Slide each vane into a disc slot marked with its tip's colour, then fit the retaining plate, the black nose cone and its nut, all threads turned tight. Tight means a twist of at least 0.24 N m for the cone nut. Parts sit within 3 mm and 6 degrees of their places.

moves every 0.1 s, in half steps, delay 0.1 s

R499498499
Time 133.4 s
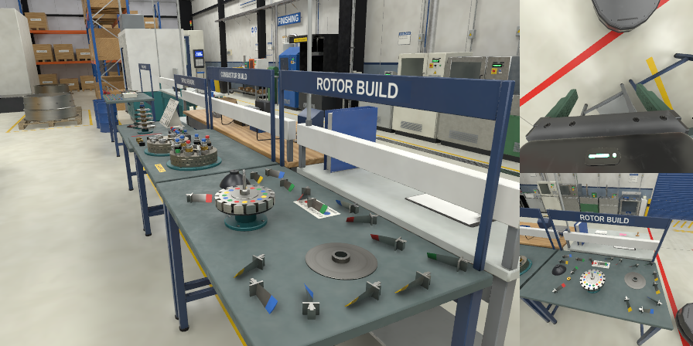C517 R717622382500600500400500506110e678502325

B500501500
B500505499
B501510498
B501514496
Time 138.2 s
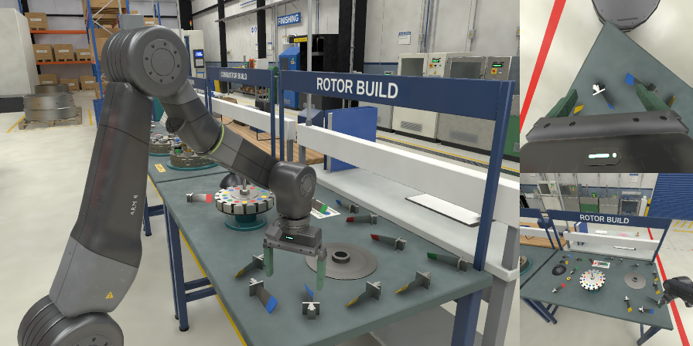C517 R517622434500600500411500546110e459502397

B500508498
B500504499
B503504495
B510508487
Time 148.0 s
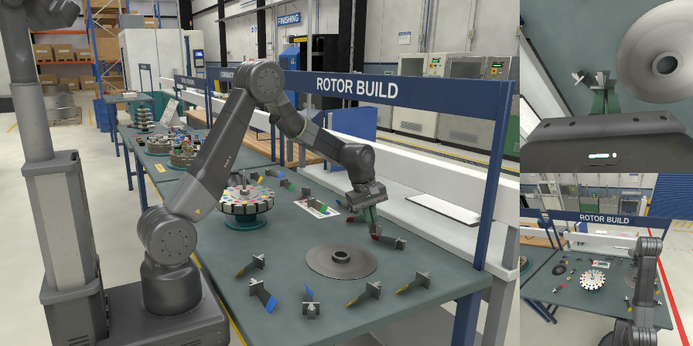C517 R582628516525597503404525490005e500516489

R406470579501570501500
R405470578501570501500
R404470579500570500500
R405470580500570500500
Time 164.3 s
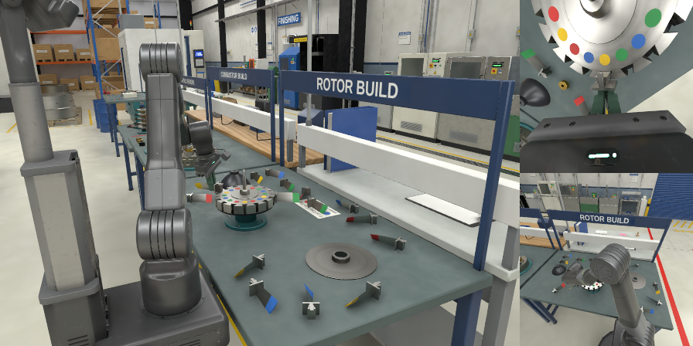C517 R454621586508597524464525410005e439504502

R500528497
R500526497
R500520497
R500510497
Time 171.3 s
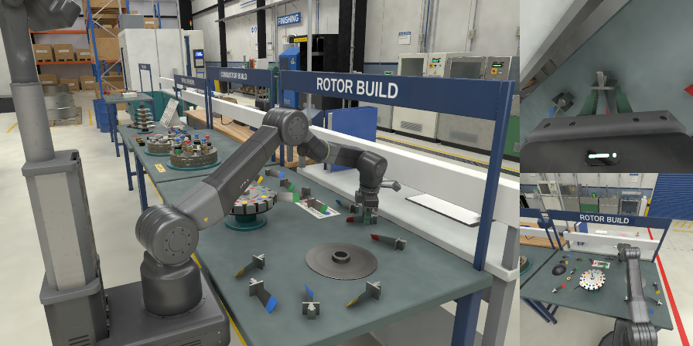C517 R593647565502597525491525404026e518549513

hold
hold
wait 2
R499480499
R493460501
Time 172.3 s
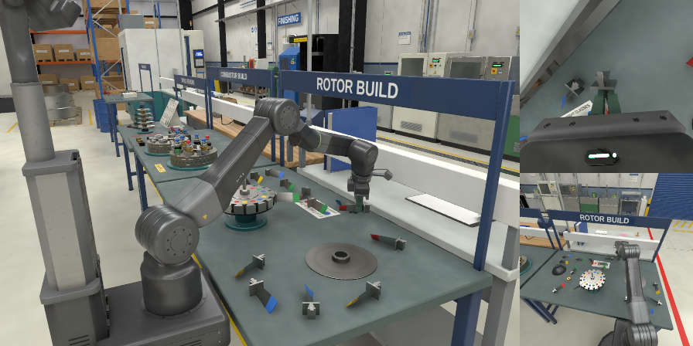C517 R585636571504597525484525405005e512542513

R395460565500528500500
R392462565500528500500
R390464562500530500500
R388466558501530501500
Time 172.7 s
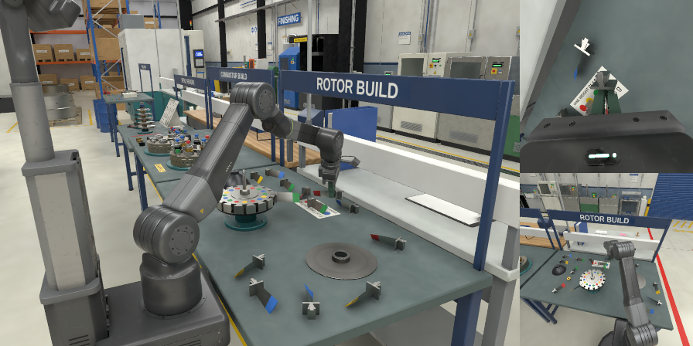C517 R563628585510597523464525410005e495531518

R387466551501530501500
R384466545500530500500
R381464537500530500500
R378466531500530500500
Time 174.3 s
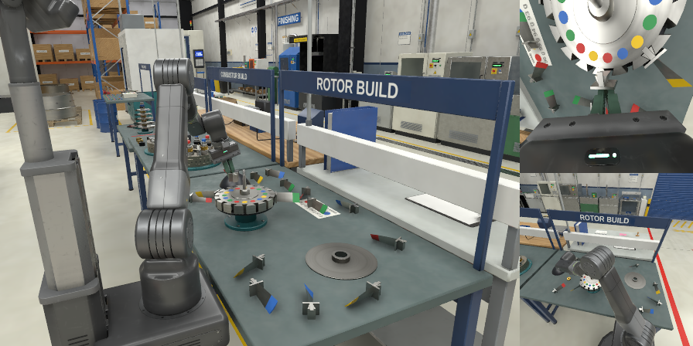C517 R471616604523597510411525462005e443514518

hold
R500502497
R500498497
hold
hold
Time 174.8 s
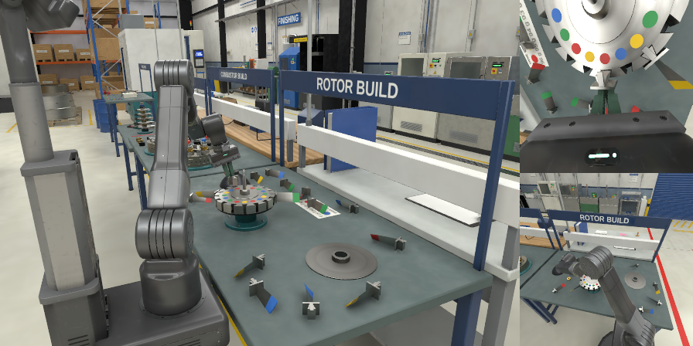C517 R471618604523597510411525462005e442515519

hold
hold
R503498497
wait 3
R499502499
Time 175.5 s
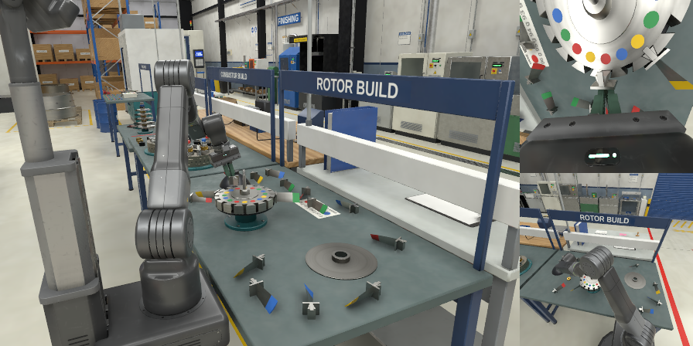C517 R471618604523597510411525462005e443515519

R499506499
R499512499
R501518499
R501524499
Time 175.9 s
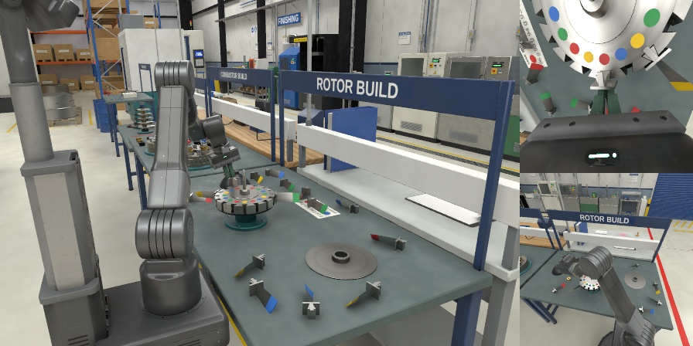C517 R471620604523597510411525462005e442515520

R500528497
R500526497
R500520497
R500512497
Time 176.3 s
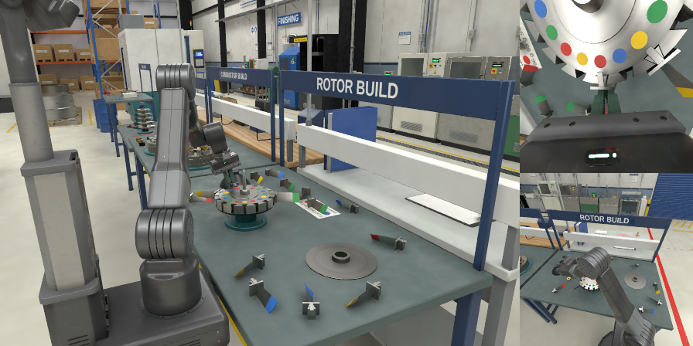C517 R471626604523597510411525462005e442517523

hold
hold
R500498497500500500525
hold
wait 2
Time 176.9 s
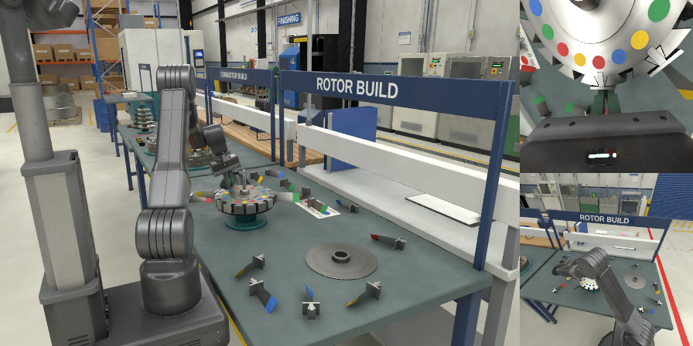C517 R471627604523597510411525462005e442518523

hold
hold
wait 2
R499480499
R497454497
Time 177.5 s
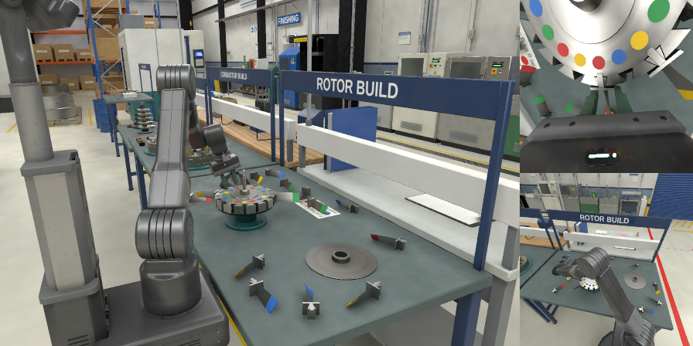C517 R471627604523597510411525462030e442518523

R497418497
R504392501
R524382510500498500500
R548388523
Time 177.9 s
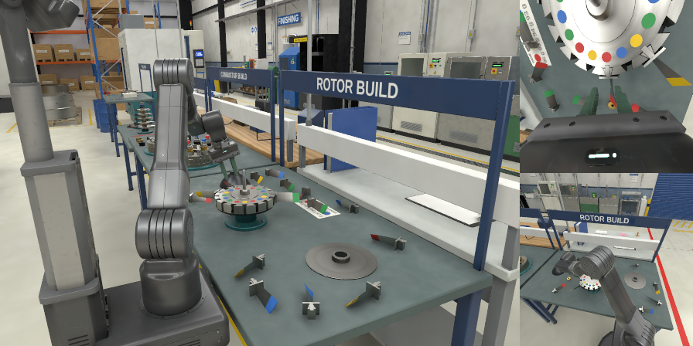C517 R471612604523597511411525462030e442513517

R576408537500498500500
R597434550499496499500
R612464555499496499500
R617484555500496500500
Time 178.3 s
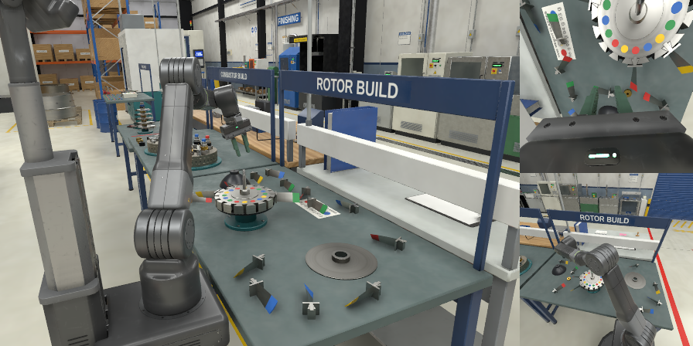C517 R486592612523597511412525460030e449514519

R624494548500496500500
R627498537501494499500
R629500521501494499500
R630498503501496499500
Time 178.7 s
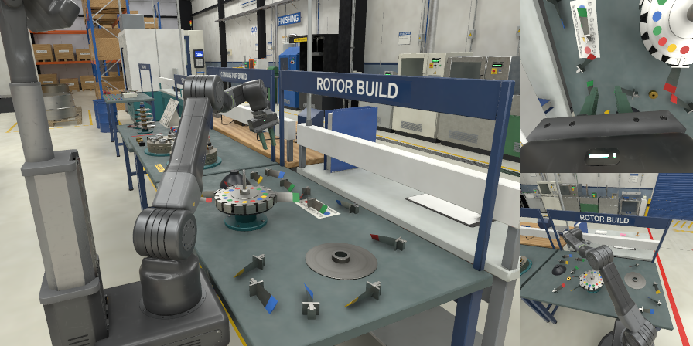C517 R512590622522597511413525456030e462527531

R629498482501496499500
R626498465500494500500
R619498447500494500500
R613500435501496499500
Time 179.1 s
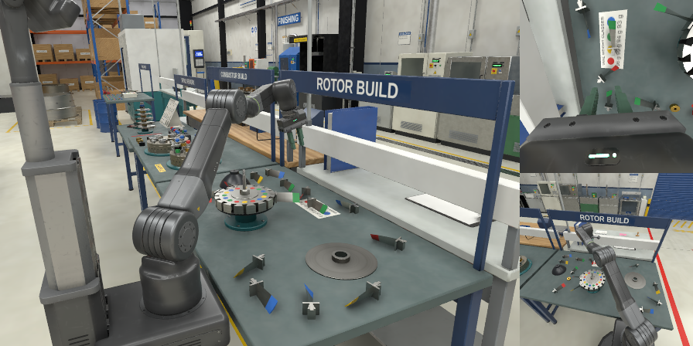C517 R541590619522597512415524453030e477538535

R608508427501496499500
R602524424500496500500
R595550431500496500500
R585574441
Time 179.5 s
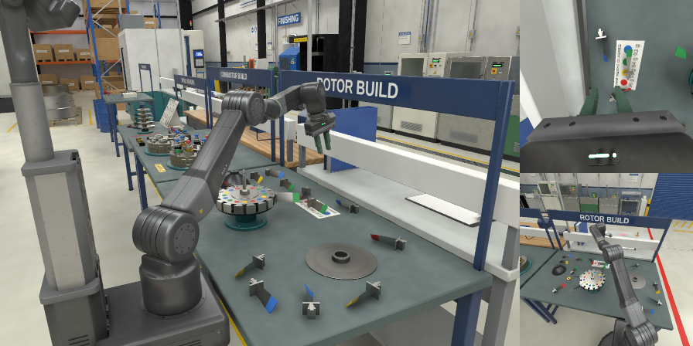C517 R564593605521597513417524450030e490538529

R565598455501498499500
R550610468501498499500
R534614480
R523610489
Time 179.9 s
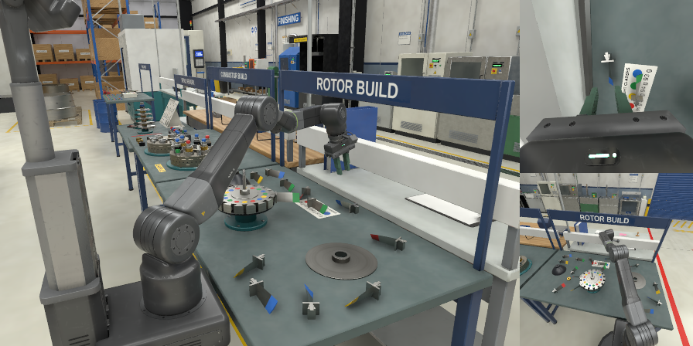C517 R579613595521597514418525449030e499542526

R511588494
R506560497
R501536499
R499522499
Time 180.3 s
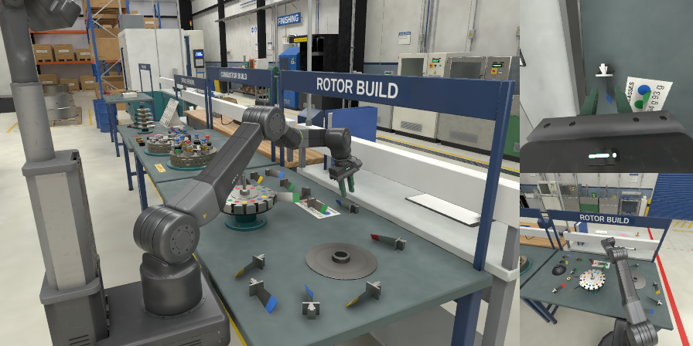C517 R583632594521597514418525449030e503549528

R499508499
hold
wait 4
R497496497
hold
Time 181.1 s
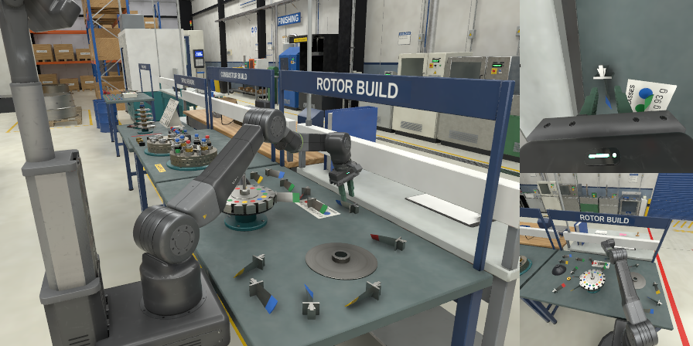C517 R583636594521597514418525449030e503550529

hold
hold
R503512500
R507526501
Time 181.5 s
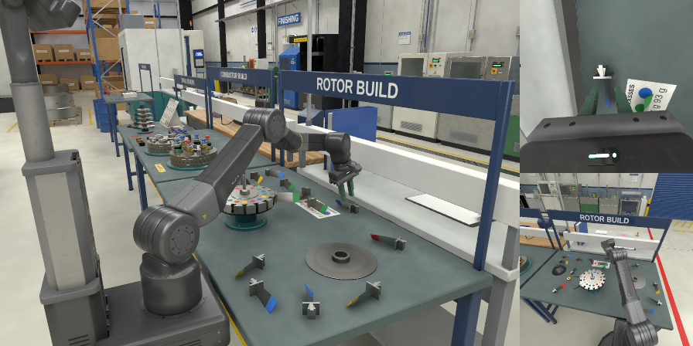C517 R583636594521597514418525449030e503550529

R510540501
R511546503
R508540503
R504528501
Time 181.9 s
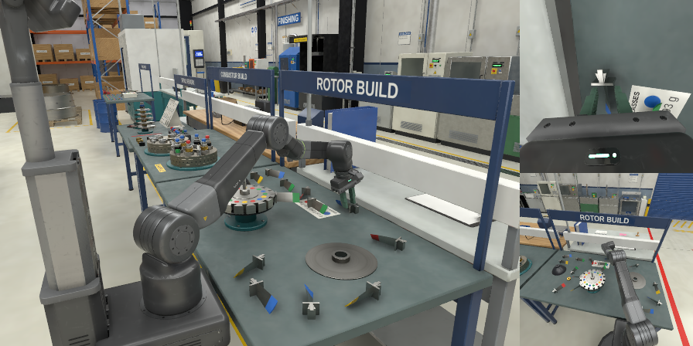C517 R585645595521597513418525449030e505556531

R501510499
hold
hold
R500498497500500500470
hold
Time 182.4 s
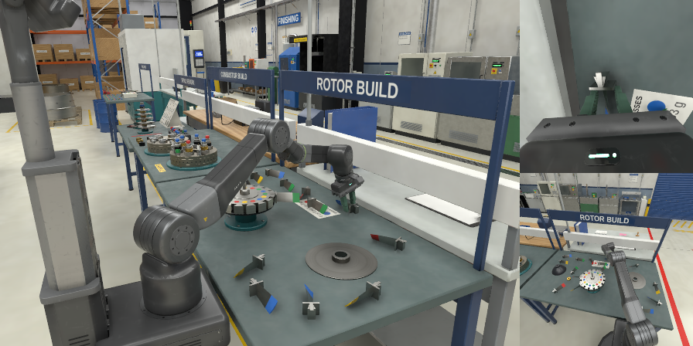C517 R586647595521597514418525449030e506559531

R499498499
R499496499
hold
hold
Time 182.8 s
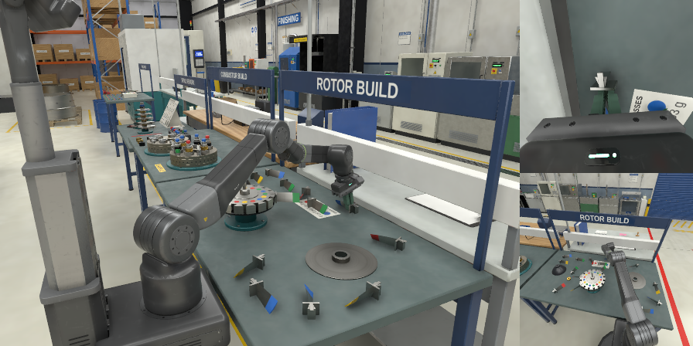C517 R586648595521597513418525449005e506559531

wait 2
R497476497
R493456499500504500500
R472442508500518500500
R445442518500536500500
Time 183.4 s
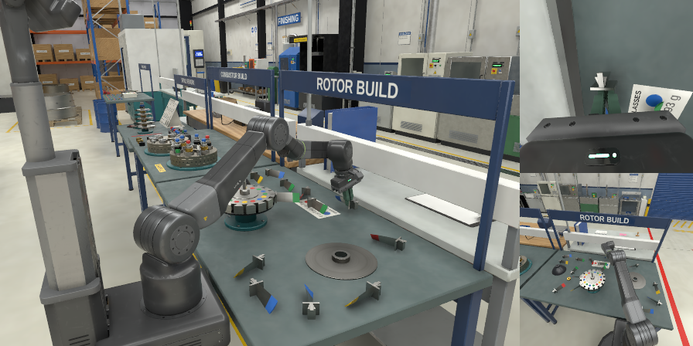C517 R585642595521597513416525451005e505557531

R415440528500556500500
R394446532500570500500
R381450528500580500500
R376452517500584500500
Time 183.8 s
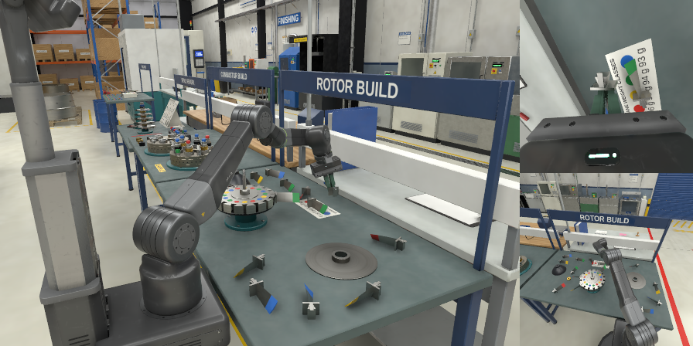C517 R566630602525597503404525491005e494548534

R374450495500586500500
R374452476500588500500
R377452456501588501500
R381456440500584503500
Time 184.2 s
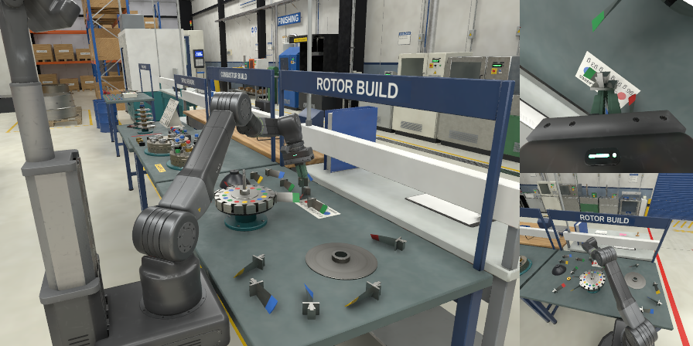C517 R539620601522597487418526551005e479539535

R394464436500574503500
R411476442499564501500
R435496457499546501500
R459512473499530501500
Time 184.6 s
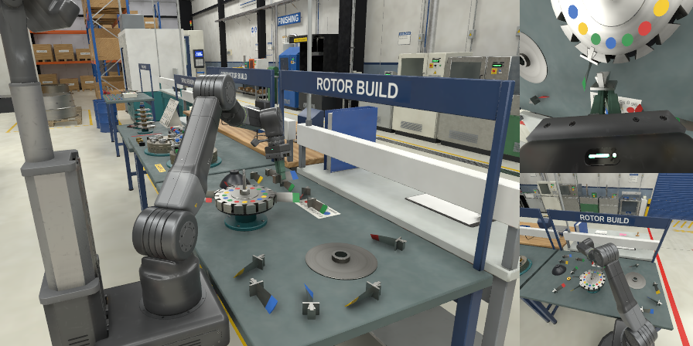C517 R518614589513597478454525585005e468526528

R480518486501516501500
R493516493
R499510496500500500500
hold
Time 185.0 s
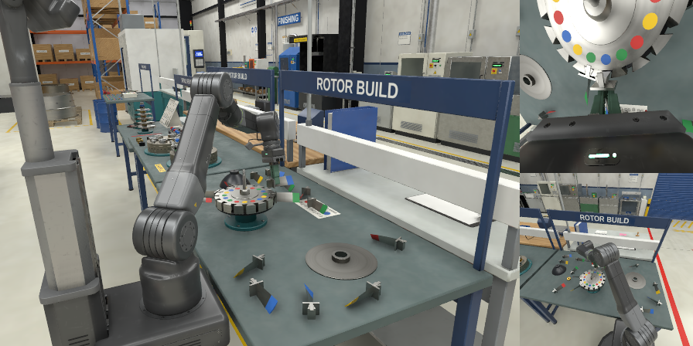C517 R514618587510597477462525589005e467524526

hold
hold
R501502496
R501508496
R500512497
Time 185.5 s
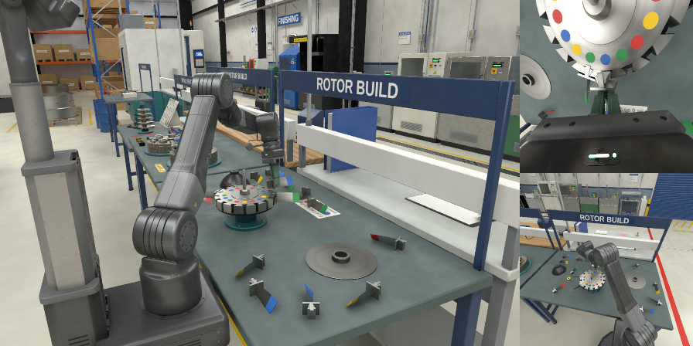C517 R514618587510597477462525589005e467524527

R499516499
R499522499
R500528497
R500526497
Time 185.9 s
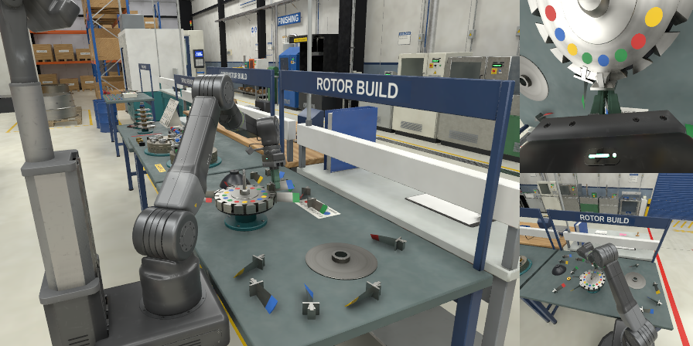C517 R514623587510597477462525589005e467526528

R500520497
R499510499
hold
R499498496
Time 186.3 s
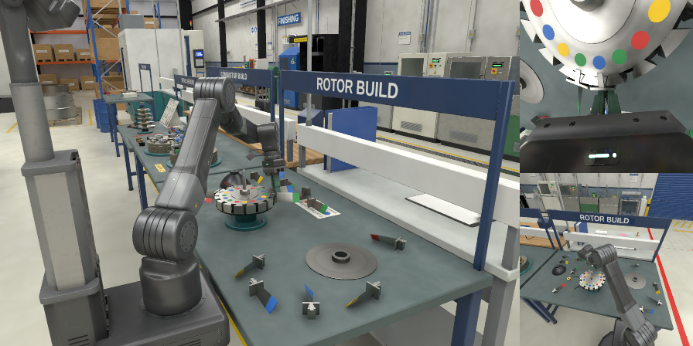C517 R514627587510597477462525589005e468527530

hold
R500498497501500501525
hold
hold
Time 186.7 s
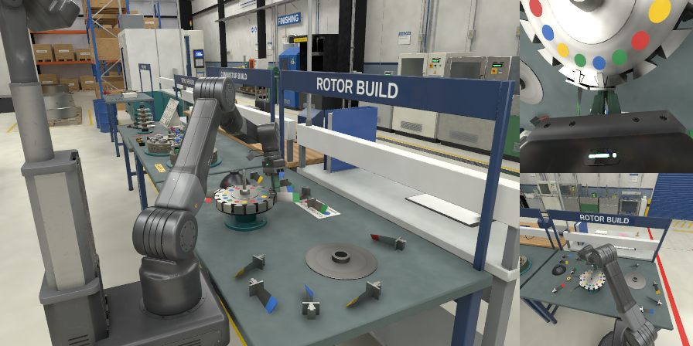C517 R514628587509597477462524589006e468527529

hold
hold
hold
R497476500
R497452500
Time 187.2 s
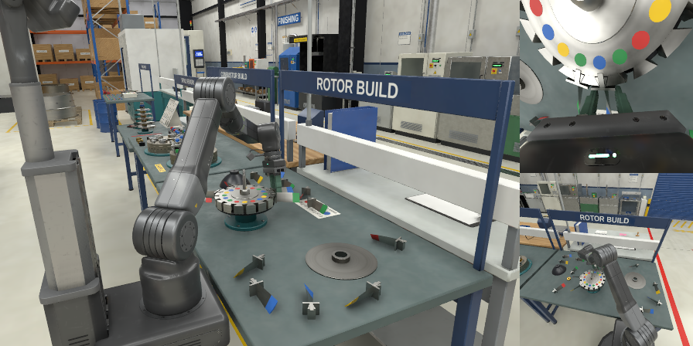C517 R514627587509597477462525589030e468527529

R504420496501494499500
R518400487500484500500
R545404466500468500500
R572428445499452499500
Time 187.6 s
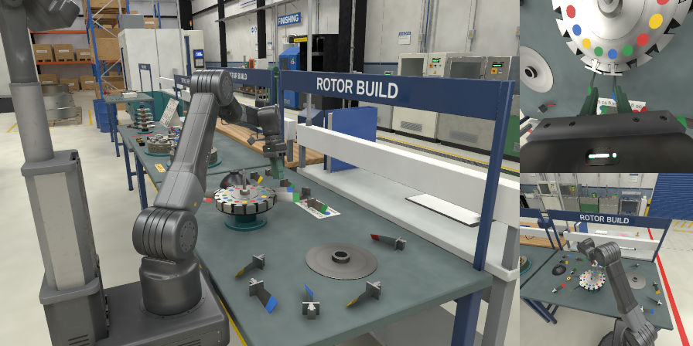C517 R517609586512597479454524585030e467522524

R592458428500440500500
R602486418500434500500
R603508414499432499500
R602520415499430499500
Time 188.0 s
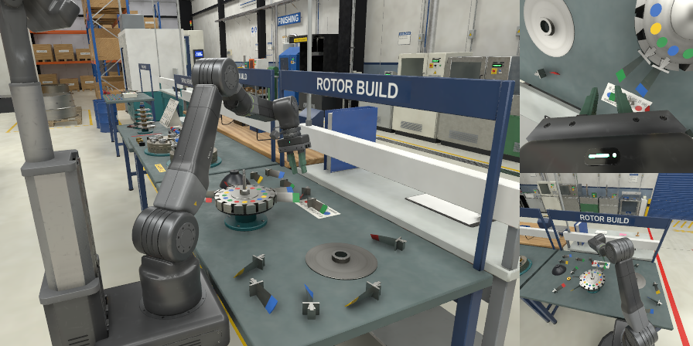C517 R537603570520597486422524557030e471514512

R601530417500432500500
R599536415500434500500
R596540418499434499500
R595542420500434497500
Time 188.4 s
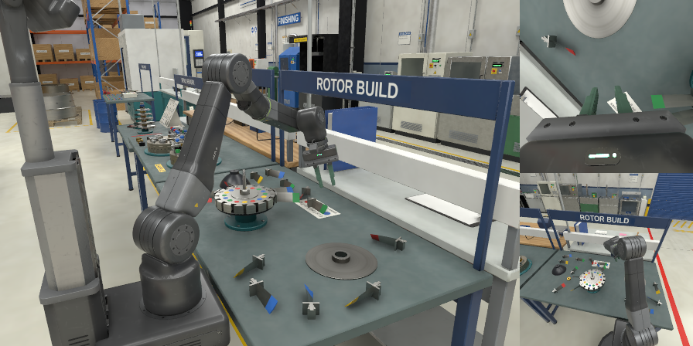C517 R559610552524597497404524512030e480512502

R594544418501436499500
R595542417500436500500
R595544420499436499500
R592546422499436499500
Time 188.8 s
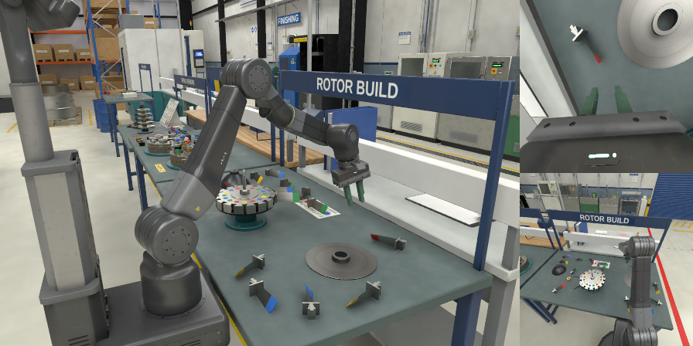C517 R580620535523597509409524466030e493515496

R584546428500440500500
R575544437501448499500
R554540455501462499500
R534532475499476499500
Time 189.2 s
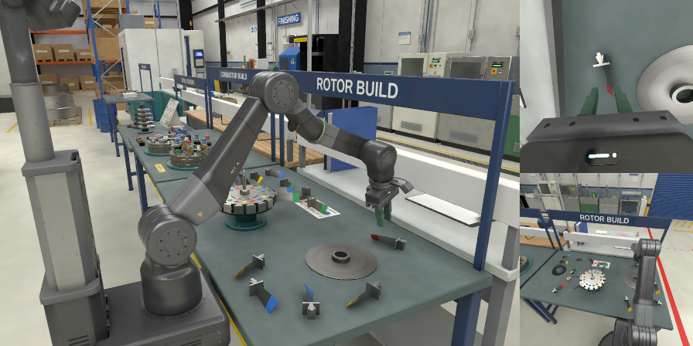C517 R597630520517597518430525433030e509523490

R516524490499488499500
R506518500
R500510500
R499502501
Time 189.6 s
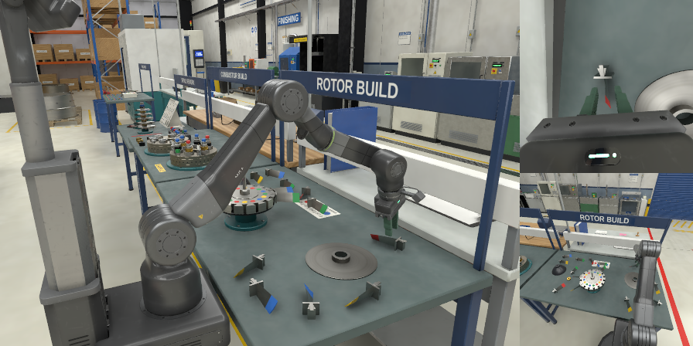C517 R601635518516597519436525428030e515528489

hold
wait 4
R497500500
hold
hold
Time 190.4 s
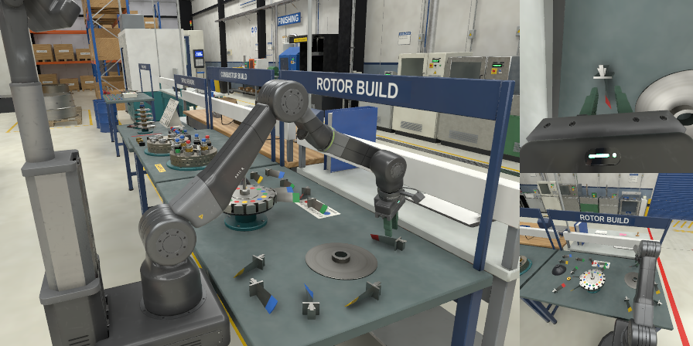C517 R601636518516597519436525428030e515528489

hold
R501510501
R506526506500502500500
R508542509
R507548507
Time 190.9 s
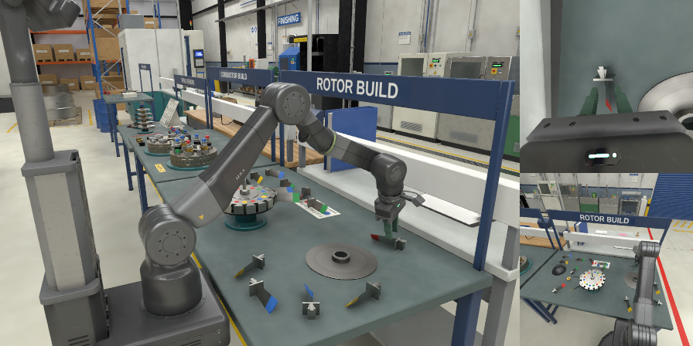C517 R602639519516597518435525428030e516530490

R506538506
R503526506
R500512503
hold
